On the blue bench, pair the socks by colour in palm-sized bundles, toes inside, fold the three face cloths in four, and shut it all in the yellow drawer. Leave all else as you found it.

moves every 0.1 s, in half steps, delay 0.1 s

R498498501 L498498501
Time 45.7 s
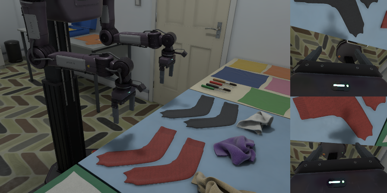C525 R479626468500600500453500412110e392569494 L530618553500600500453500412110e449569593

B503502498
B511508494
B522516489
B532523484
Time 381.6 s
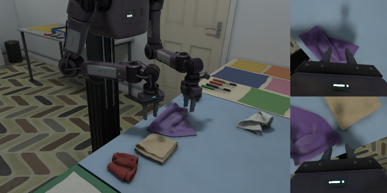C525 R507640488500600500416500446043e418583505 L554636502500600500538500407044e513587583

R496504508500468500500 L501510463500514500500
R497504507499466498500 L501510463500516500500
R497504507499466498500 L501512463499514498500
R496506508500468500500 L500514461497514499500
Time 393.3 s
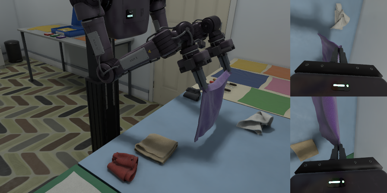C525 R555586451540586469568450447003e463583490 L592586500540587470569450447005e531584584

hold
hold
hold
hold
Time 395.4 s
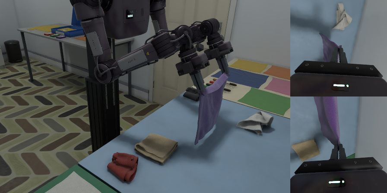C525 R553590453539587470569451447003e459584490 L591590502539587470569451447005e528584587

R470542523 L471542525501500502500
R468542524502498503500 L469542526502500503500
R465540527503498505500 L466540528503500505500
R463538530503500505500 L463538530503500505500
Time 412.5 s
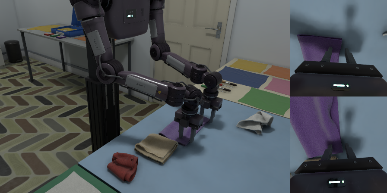C525 R547652465500600500579500439042e463582484 L578651504499600500579500439042e520584573

L497490502
R500498500
hold
L500500500
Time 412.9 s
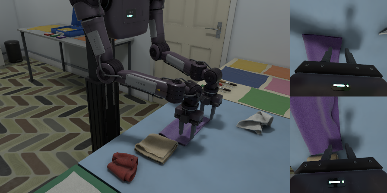C525 R546648465500600500579500439042e463582486 L578648505500600500579500439042e520585574

hold
R494494499499506498500 L497496502500508500500
R490484492499516498500 L493490505500520500500
R488478486499520496500 L493488507499528498500
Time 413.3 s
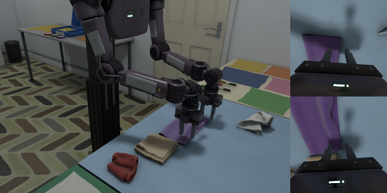C525 R546648465500600500578499438042e463582486 L578648505499600500578500437042e520585574

R488478486499522496500 L493488507499530498500
R487478485498522497500 L494490509500528500500
R487480485498522497500 L496488508500528500500
R486480483497522495500 L493490507500530500500
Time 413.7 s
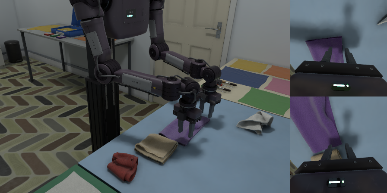C525 R544643461503600498567497426042e460584489 L577646506500600499562500422042e519585577

R484480484497522495500 L493492507500530500500
R483480482499522496500 L491492508500530500500
R483482482499522496500 L491492508500530500500
R486484483498524497500 L493496507500530500503
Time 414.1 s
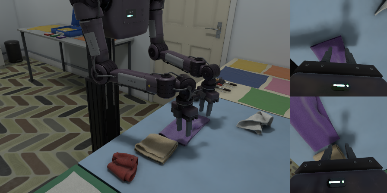C525 R541639457506600496553494415042e456585491 L575644507500600500542499409042e518586578

R485484481498522497500 L493496507500530500500
R482484481499524496500 L493498507500530500500
R482484481500528493500 L491498508500530500500
R482486481500530493500 L491498508500530500500
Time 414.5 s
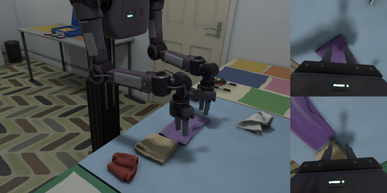C525 R538636453508599494536491407042e453585492 L574643509500600500520500402042e517586580

R481486479500532493500 L492498510500532500500
R481486479502532492500 L492500510500532500500
R479486480503532493500 L491500508500532500500
R479486480501530494500 L491500508500532500500
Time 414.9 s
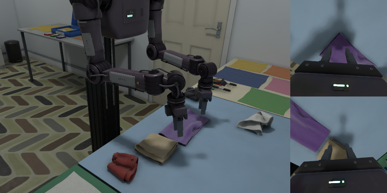C525 R534633448513599492512491401042e450586495 L572643511500600500495500400045e515586581

R478488479500530493500 L492500510500532500500
R477488477502532492500 L491500508500532500500
R476488475503532493500 L491502508500530500500
R476488475501532494500 L491502511500530500500
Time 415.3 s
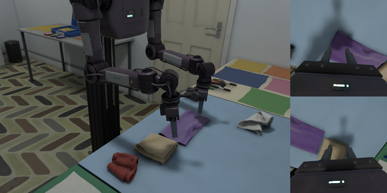C525 R529630443516598490487492401042e447587497 L571643512500600500471500404045e514586583

R476488475500530493500 L491502511500532500500
R474490476500530493500 L490504510500532500500e503500498
R474492476500532493500 L491504508500532500500
R479492480501524494500 L493502507500524500500
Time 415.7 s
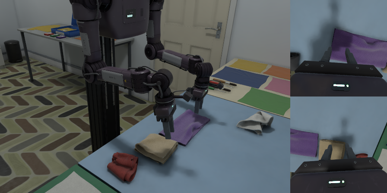C525 R524628437518597487464494407042e444587499 L569644514500600500448500414045e513587584

R489496491501510497500 L496502505
L499500503500502500500
hold
hold
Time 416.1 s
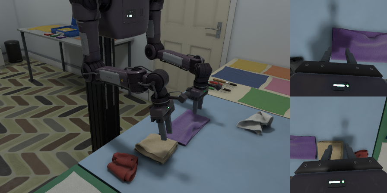C525 R521627434519597485454496412042e443587500 L568645515500600500439500421045e513587584

L498520497
L495540493
L496540498
L498532501
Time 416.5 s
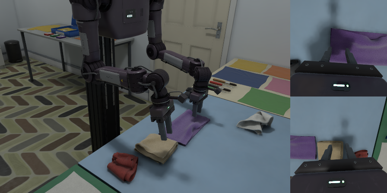C525 R521627434519597485454496412042e443587500 L567651514500600500439500421045e516587585

L499526503
L498518501500500500494
L497510499
L496506501500500500490
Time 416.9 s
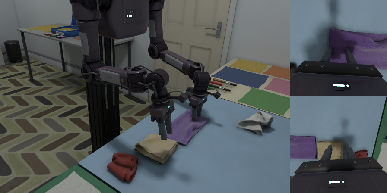C525 R521627434519597485454496411042e443587499 L568655514500600500439500421045e518586586

L496506501500500500490
L496506501500500500490
L496506501500500500490
L496506501500500500490
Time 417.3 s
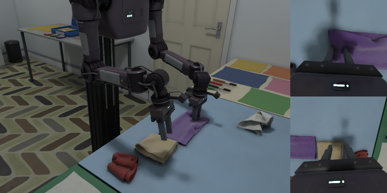C525 R521627434519597485454496411042e443587499 L567655513501600500439500421027e518586586

L497506502501500502495
L497506502501500502490
L497506502
L496506501500500500495
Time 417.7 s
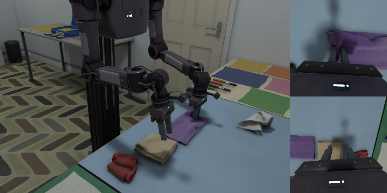C525 R521627434519597485454496411042e443587499 L567655513500600500439500421015e518586586

hold
L494508502500500500494
L493508500500500500494
hold
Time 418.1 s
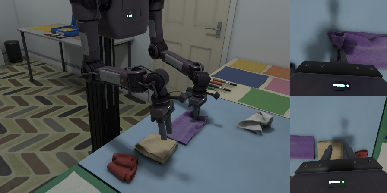C525 R521627434519597485454496411042e443587499 L567655513501600500439500421007e519586586

L494506499
hold
hold
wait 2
L493494497
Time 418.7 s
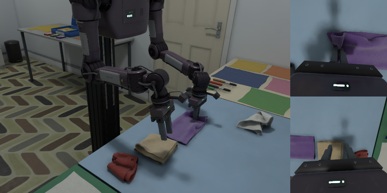C525 R521627434519597485454496411042e443587499 L567655512501600500439500421007e519586586

L491480494
L488470489497500499500
L484464484
L481462479496500498490
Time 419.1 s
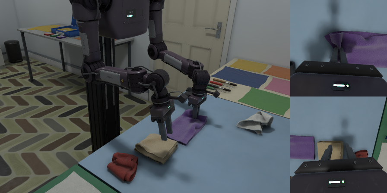C525 R522627434519597485454496411042e443587499 L565652511500600499439500421006e517587585

L479464476494500499500
L476464473493500500500
L474464469493500500500
L472464466493500500500
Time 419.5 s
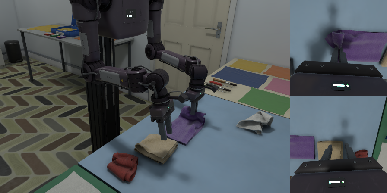C525 R521627434519597485454496411042e443587500 L561643505501600495439497421005e513587583

L471466464491500501500
L471474464491500501500
L470482463491502501500
L471492464491502501500
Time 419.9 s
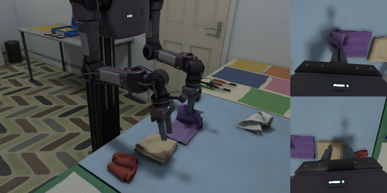C525 R521627434519597485454496411042e443587499 L555637497501599489439492421005e510586580

L472502466492500503500
L472508466493500505500
L472514466493500505500
L472522466495500503500
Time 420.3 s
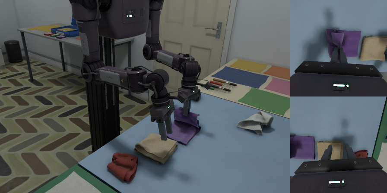C525 R521627434519597485454496411042e443587499 L548637488499599484439487422005e510586577

L476526468495500503500
L485516481
hold
hold
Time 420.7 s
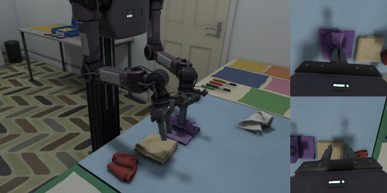C525 R521627434519597485454496411042e443587499 L544641482497598482439483422005e512585575

hold
hold
hold
L488520489497502502500
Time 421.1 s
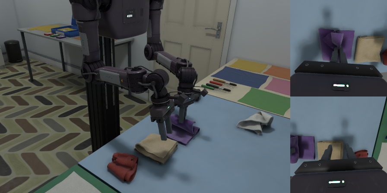C525 R521627434519597485454496411042e443587500 L544641482497598481439483423005e512585575

L476540480495502503500
L478542479497500502500
L485534486498500501511
L493518493
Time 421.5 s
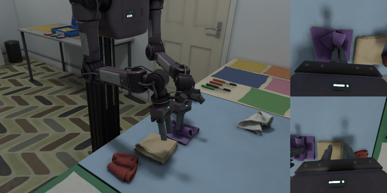C525 R521627434519597485454496411042e443587499 L540649477495598480439481423005e514585573

L496506501
hold
L501502504500498500516
L499500503
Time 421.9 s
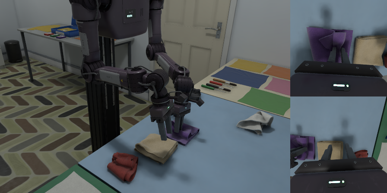C525 R521627434519597485454496411042e443587499 L539651477495598479439481423023e514585573

L499496503500500500506
L499472503
L501446504
L503438508
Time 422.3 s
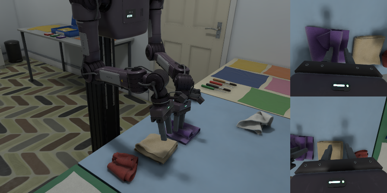C525 R521627434519597485454496411042e443587499 L539646476495598479439481423036e514585573

L505446511
L504468509e506496491
L502490503500500500503e521496488
Le525496487
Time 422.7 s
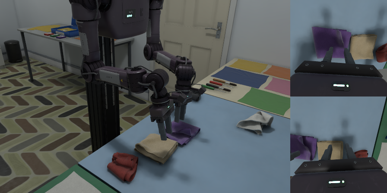C525 R521627434519597485454496411042e443587499 L540637478495598479439481423036e511585572

Le525496487
L499498503e528494488
L498498504500500500503e530492487
Le534490486
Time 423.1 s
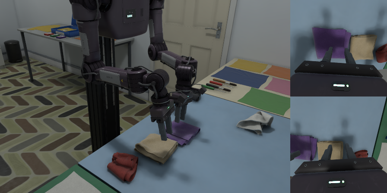C525 R521627434519597485454496411042e443587499 L540637478495598479439481423039e517584571

L503492505e527492486
L512474514e509492482
L518466519e480496482
R499498503 L507478514e480498485
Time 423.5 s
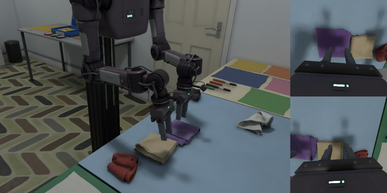C525 R521627434519597485454496411042e443587500 L542634479495598479439481423039e521583569

L500492507e494498492
Le502496496
hold
hold
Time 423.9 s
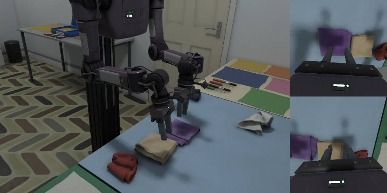C525 R521627434519597485454496411042e443587500 L542632480495598479439481423039e518583568

hold
L523498509497500495503
L548496513493498490500
L556494518492498488500
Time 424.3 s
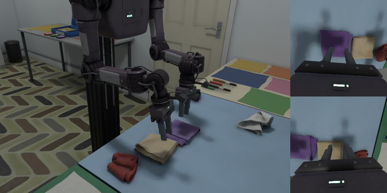C525 R521627434519597485454496411042e443587499 L546632481498598478439481423039e520583569

L554494519493498490505
L553494517495498489500
L553494517495496489500
L551494518495486493500
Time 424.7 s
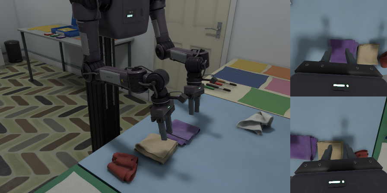C525 R522627434519597485454496411042e443587500 L558631485507596474438483423044e528583576

L552494520499476498500
L555494523501474502500
L552494523501474502500
L549494522501472502500
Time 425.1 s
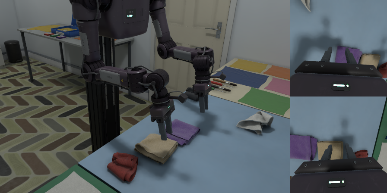C525 R521627434519597485454496411042e443587500 L571630489512596475452483414044e531583579

L549492522501472502500
L544492518501472502500
L539492514501472502500
L534492511501472504500
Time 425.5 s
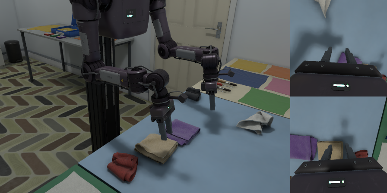C525 R522627434519597485454496411042e443587500 L581629493515596478473483405044e531583578

L529494507499470506500
L526494506498470504500e514494493
L527494508499470503500
L527494508499472503500
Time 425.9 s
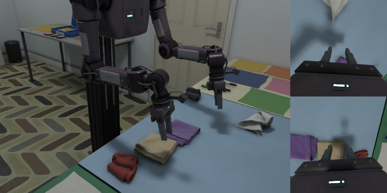C525 R521627434519597485454496411042e443587500 L588627495516597481496482402044e532582576

L523494506498472504500
L521494505498470504500
L521494505498470504500
L517494503498472504500
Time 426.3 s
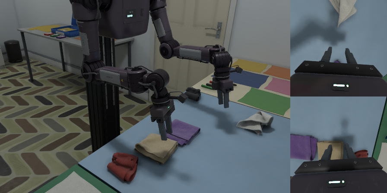C525 R522627434519597485454496411042e443587500 L594627496517597484519481404044e533581574

L516494501498472504500
L513496501498470504500
L509496499498472504500
L503496501499484503500
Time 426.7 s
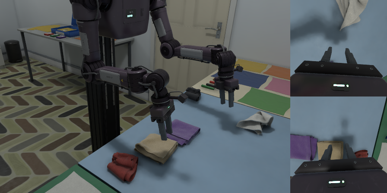C525 R522627434519597485454496411042e443587500 L597626496517598487540481411044e534580572

hold
hold
B500501500
B504508500
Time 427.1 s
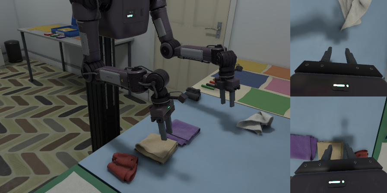C525 R521627434519597485454496411042e443587500 L597626496516598487545481412044e534580571

B510520500
L505502504 B517533500
B522543500
B524548500
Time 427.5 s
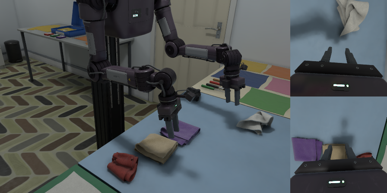C525 R531627439520597485454496411042e451587503 L607625500517598488544481412044e543580575

B524547500
B521542500
B516532500
B510520500
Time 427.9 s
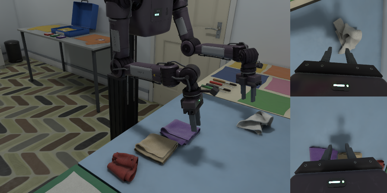C525 R553627450519597485454495411042e472587514 L629626511516598487544481412044e563580585

hold
hold
hold
hold
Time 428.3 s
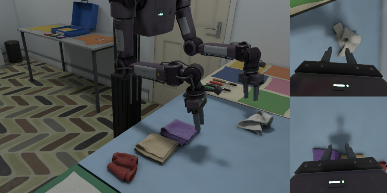C525 R555627450519597485454496412042e477587517 L631625512516598487544481412044e568580588

hold
hold
hold
hold
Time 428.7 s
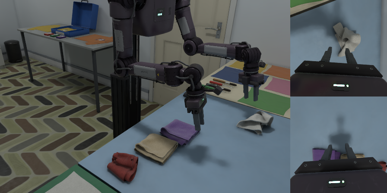C525 R556627450519597485454496411042e477587516 L632626512516598487544481412044e568580588

hold
hold
R520502518501496497503 L507494517502504499500
R542504537499492496504 L514492531502510499500
